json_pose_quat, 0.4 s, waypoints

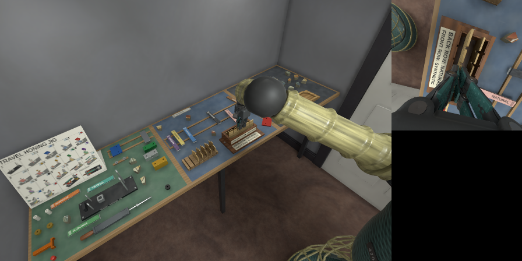R 595 -648 104, 0 0 -100, 70 -72 0, 3. Base. Camera 590 233 954, 23 -67 -71, -97 -21 -11
{"arm": {"position": [0.595, -0.648, 0.104], "rotation": [0.000, -0.927, -0.375, -0.001], "gripper": 0.003}, "base": [0.000, 0.000, 0.000]}

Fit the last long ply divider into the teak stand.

{"arm": {"position": [0.595, -0.648, 0.076], "rotation": [0.000, -0.927, -0.376, -0.001], "gripper": 0.000}}
